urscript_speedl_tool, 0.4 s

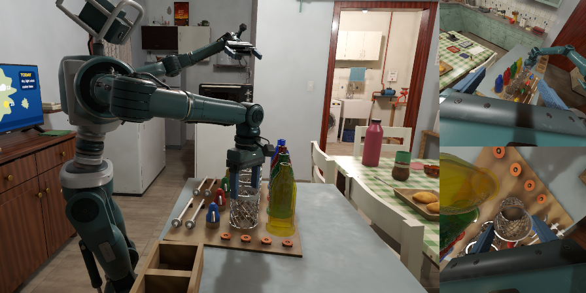R 76 306 770, -1 100 0, -69 0 -72, 77. L 108 -79 1282, 30 37 -88, -95 0 -32, 110. Base. Camera 421, 1 23 97, 100 -2 0

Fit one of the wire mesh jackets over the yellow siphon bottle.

speedl(in_tool([0.004, -0.003, -0.125, -0.01, 0.00, 0.00]), a=5) # right
rq_move(95) # right
speedl(in_tool([0.000, 0.000, 0.000, 0.00, 0.00, 0.00]), a=5) # left
rq_move(0) # left
set_base([0.000, 0.000, 0.000])
